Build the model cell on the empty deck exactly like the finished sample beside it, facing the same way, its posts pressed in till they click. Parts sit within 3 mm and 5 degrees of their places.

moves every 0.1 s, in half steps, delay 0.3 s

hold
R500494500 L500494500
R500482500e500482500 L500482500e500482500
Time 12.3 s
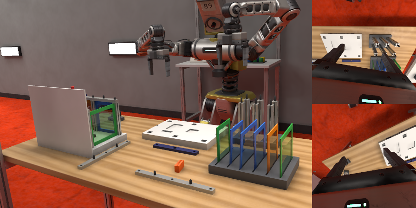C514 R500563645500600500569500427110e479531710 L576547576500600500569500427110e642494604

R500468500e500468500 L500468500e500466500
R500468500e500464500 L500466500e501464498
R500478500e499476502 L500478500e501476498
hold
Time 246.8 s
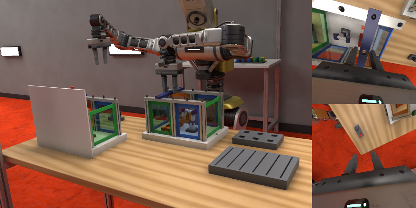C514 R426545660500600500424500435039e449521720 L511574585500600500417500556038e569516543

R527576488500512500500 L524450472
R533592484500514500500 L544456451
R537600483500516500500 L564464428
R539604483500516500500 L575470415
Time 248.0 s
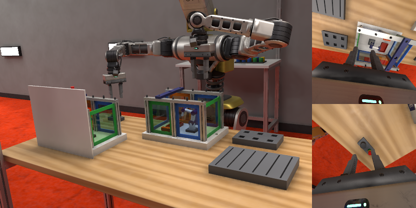C514 R442594652500600501410500456042e449533723 L544553548500600501417499556038e616518540

R500512500e500504500 L571478420
Re499500502 L557480435
L539486452
L522492472
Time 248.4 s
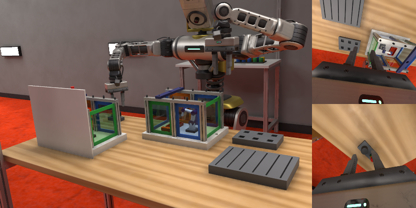C514 R443603652500600501410500456042e449533722 L561548529500600501417499556038e627521544

L508498488
hold
hold
hold
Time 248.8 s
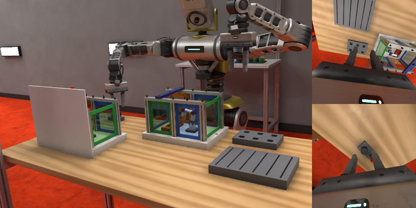C514 R443603652500600500410500456042e449533722 L569545520500600501417500557038e629522545

R500504500
R497524501
R497542501
R497550501
R497546501
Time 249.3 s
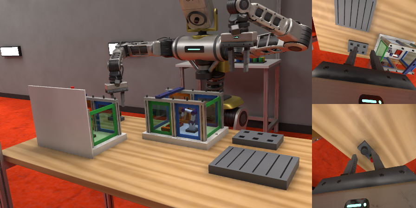C514 R443604652500600500410500456042e449534722 L569545520500600500417500556038e629522545

R500528500
hold
hold
R500498500497500501460
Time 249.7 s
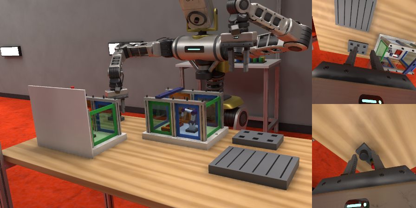C514 R442614652500600501410500456042e448536720 L569545520500600500417500556038e629522545

R500500500500500500460
R500500500500500500470
hold
hold
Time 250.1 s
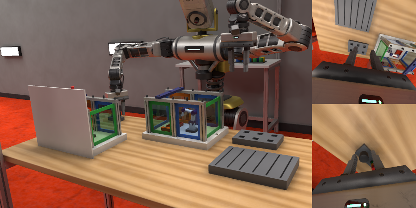C514 R443614652500600500410499456024e448536720 L569545520500600500417500556038e629522545

hold
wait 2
R500478500
R503454499
R515440486
